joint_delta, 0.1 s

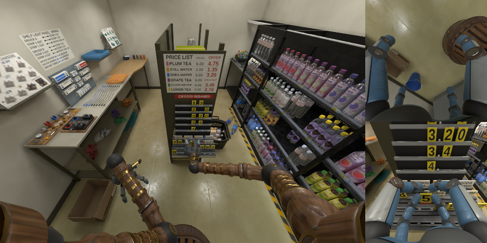R joints 41 51 -122 95 -34 -69 -119, 759 -79 141, 95 0 -30, -21 -70 -68, 34, tips 0 -25 174, 21 0 173, 5 28 176, -28 -6 176. L joints 101 -25 -65 121 -24 -108 44, 445 355 98, 0 0 -100, 0 -100 0, 195, tips 0 110 179, 110 0 179, 0 -110 179, -110 0 179. Torso joints 544. Base. Head 0 43. Camera 119 -1 974, 73 0 -68, 0 -100 0

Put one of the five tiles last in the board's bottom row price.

R520533509555530488471485t500499500i500500500m495492496r509506496 B500500500 E500500
